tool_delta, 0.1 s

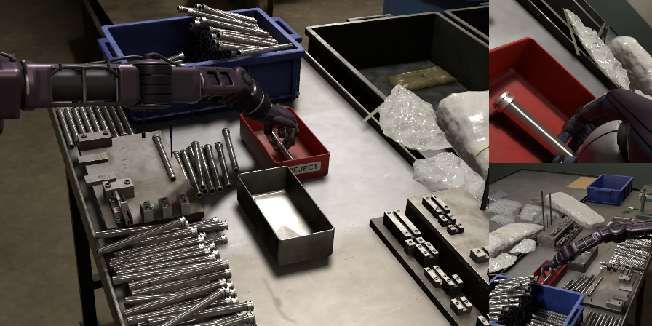R 97 883 1524, 10 99 3, 94 -10 32, 9, tips 12 29 105, 20 50 105, 5 50 105, -8 35 47, -18 35 43. Camera 906, 1 52 85, 100 -2 0

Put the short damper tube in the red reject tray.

R501500506500500500491t502516494i498493498m500492496r500500500l500500500
